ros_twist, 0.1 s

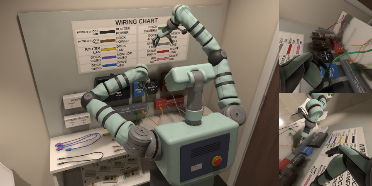R 535 -81 606, 44 -29 -85, 27 94 -19, 81, tips 13 -10 103, 18 89 104, 3 90 105. L 517 57 355, 49 23 -84, -42 91 1, 2, tips 12 -28 91, 15 -48 93, 6 -38 52. Base. Camera -505 451 921, 82 -31 -48, -35 -94 1

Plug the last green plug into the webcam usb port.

right_twist: {linear: {x: 0.000, y: -0.003, z: 0.000}, angular: {x: 0.00, y: 0.00, z: 0.00}}
right_gripper: {position: 0.081}
right_thumb: {thumb_x: 0.000, thumb_y: 0.000, thumb_z: 0.000}
right_index: {index_x: 0.000, index_y: 0.000, index_z: 0.000}
right_middle: {middle_x: 0.000, middle_y: 0.000, middle_z: 0.000}
left_twist: {linear: {x: 0.036, y: -0.223, z: -0.037}, angular: {x: 0.00, y: 0.01, z: -0.69}}
left_gripper: {position: 0.000}
left_thumb: {thumb_x: 0.000, thumb_y: 0.000, thumb_z: 0.000}
left_index: {index_x: 0.000, index_y: 0.000, index_z: 0.000}
left_middle: {middle_x: 0.000, middle_y: 0.000, middle_z: 0.000}
cmd_vel: {linear: {x: 0.000, y: 0.000}, angular: {z: 0.00}}
